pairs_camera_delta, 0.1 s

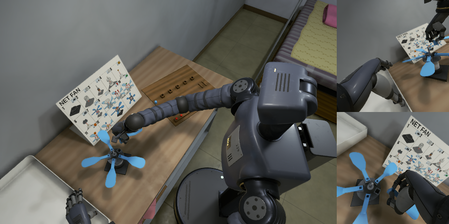R -231 139 1025, -1 70 72, -80 -44 41, 3, tips 19 34 106, 18 58 108, 6 45 63, -10 43 56, -22 42 51. L -337 375 862, -14 1 99, 58 81 8, 96, tips 15 12 123, 21 -106 124, 4 -106 125, -12 -107 122, -28 -104 102. Base. Camera 1088, 5 -57 -82

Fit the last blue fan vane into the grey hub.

R: position x=-13 y=+29 z=-6 rotation rx=-0.2 ry=-0.5 rz=-0.5 grip=-2 thumb thumb_x=+1 thumb_y=+9 thumb_z=-5 index index_x=+2 index_y=-10 index_z=-7 middle middle_x=+0 middle_y=-1 middle_z=+0 ring ring_x=+0 ring_y=-1 ring_z=+0 little little_x=+0 little_y=+0 little_z=+0 | L: position x=+0 y=+0 z=+0
